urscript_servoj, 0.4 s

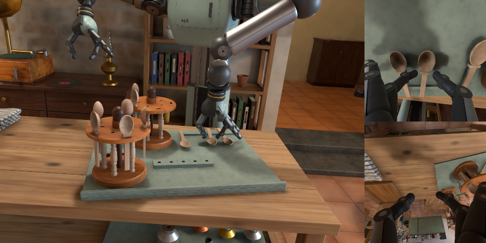R joints 128 70 -122 124 -63 1 30, 521 -297 281, 38 20 -90, -41 91 2, 44, tips 0 -32 144, 23 103 129, 0 30 147, -23 103 129. L joints 95 38 -125 105 -58 5 -88, 443 208 44, -15 -6 -99, 46 -89 -1, 31, tips 0 25 145, 23 -99 133, 0 -23 147, -23 -100 131. Torso joints 822. Base. Camera 1376 484 451, -86 -36 -35, -41 91 6
servoj([2.2367, 1.2231, -2.1311, 2.1702, -1.1038, 0.0226, 0.5197]) # right
rq_move(166) # right
set_thumb([0.000, -0.032, 0.144]) # right
set_index([0.023, 0.103, 0.129]) # right
set_middle([0.000, 0.030, 0.147]) # right
set_ring([-0.023, 0.103, 0.129]) # right
servoj([1.6568, 0.6701, -2.1834, 1.8387, -1.0179, 0.0807, -1.5396]) # left
rq_move(193) # left
set_thumb([0.000, 0.025, 0.145]) # left
set_index([0.023, -0.099, 0.133]) # left
set_middle([0.000, -0.023, 0.147]) # left
set_ring([-0.023, -0.100, 0.131]) # left
set_torso([0.822])
set_base([0.000, 0.000, 0.0000])

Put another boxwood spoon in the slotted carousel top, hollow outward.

servoj([1.6399, 0.6581, -2.1899, 1.8218, -1.0071, 0.0720, -1.5685]) # left
set_index([0.023, -0.102, 0.129]) # left
set_ring([-0.023, -0.103, 0.129]) # left
set_base([0.000, 0.000, 0.0001])
